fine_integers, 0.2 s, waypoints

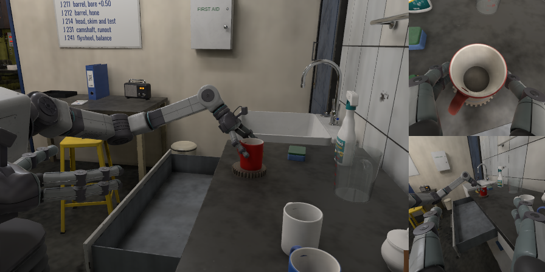R 447 -68 1108, 32 95 -7, 94 -32 -12, 126, tips 0 -75 146, 12 74 147, -12 74 147. L 698 536 944, 66 -18 -73, -26 -96 0, 88, tips 0 53 145, 12 -52 147, -12 -52 147. Camera 728 -474 1293, -18 94 -29, 98 19 1
44712,-6790,110772,-15411,-9806,-13189,12610,0,-7487,14559,1151,7362,14675,-1152,7362,14675,69791,53633,94448,28057,-3763,11103,8788,0,5308,14549,1151,-5189,14703,-1152,-5191,14652

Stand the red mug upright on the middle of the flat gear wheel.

44719,-6785,110764,-15400,-9804,-13199,12610,0,-7487,14560,1152,7360,14675,-1151,7360,14675,69234,53751,95039,28057,-3764,11104,9858,0,6008,14549,1152,-5889,14703,-1152,-5891,14652
